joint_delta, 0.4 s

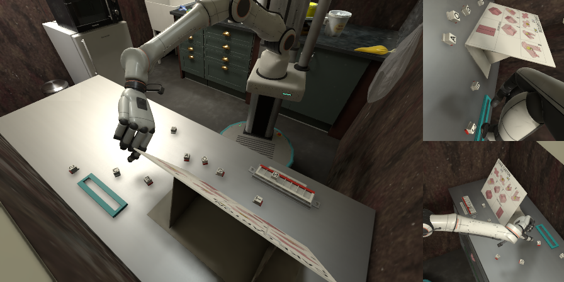R joints 35 54 58 45 55 -154, 843 -364 93, 55 -33 -77, 54 84 3, 24, tips 21 34 176, 22 99 178, 9 61 105, -14 57 94, -30 55 84. Torso joints 512. Base. Camera 1152 39 585, -65 -24 -72, -34 94 1

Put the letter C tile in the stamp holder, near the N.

R502609364516459520499t500500500i500500500m500500500r500500499l500500500
